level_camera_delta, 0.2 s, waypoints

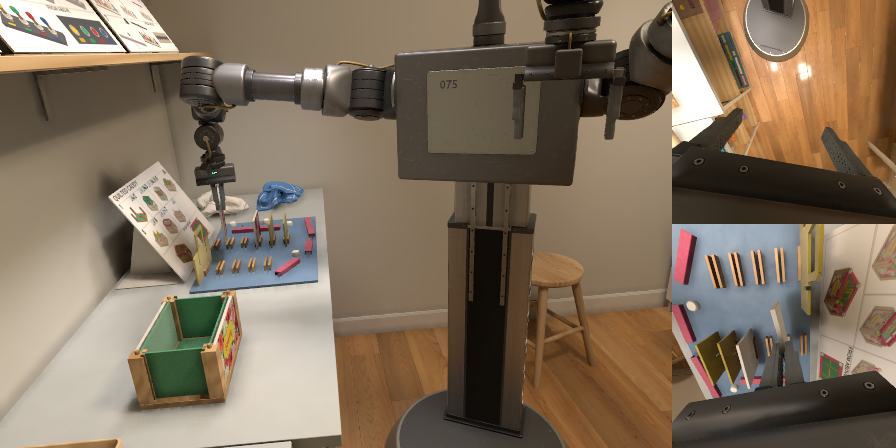R -375 411 1354, -1 100 0, -98 -1 -20, 5. L 323 137 707, 0 100 0, 91 0 -41, 110. Base. Camera 576, -3 34 94, 100 8 0

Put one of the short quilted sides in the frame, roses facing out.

R507491446500480499495 L500500500500500500500 B500500500
